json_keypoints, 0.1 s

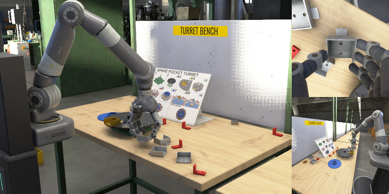R 419 -267 924, 0 0 -100, -37 93 0, 55, tips 0 -39 176, 30 39 178, 0 39 178, -30 32 177. Base. Camera -564 -1423 1450, 63 74 -23, 76 -65 -3
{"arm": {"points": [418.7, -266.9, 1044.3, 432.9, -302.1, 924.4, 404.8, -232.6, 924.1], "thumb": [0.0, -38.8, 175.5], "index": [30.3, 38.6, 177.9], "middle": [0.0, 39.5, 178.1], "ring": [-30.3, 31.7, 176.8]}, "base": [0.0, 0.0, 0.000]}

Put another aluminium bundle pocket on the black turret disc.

{"arm": {"points": [446.5, -263.5, 1069.2, 454.5, -293.0, 949.3, 438.5, -235.0, 949.1], "thumb": [0.0, -27.4, 172.8], "index": [30.3, 30.1, 176.1], "middle": [0.0, 29.8, 176.3], "ring": [-30.3, 31.1, 176.7]}, "base": [0.1, 0.0, 0.001]}
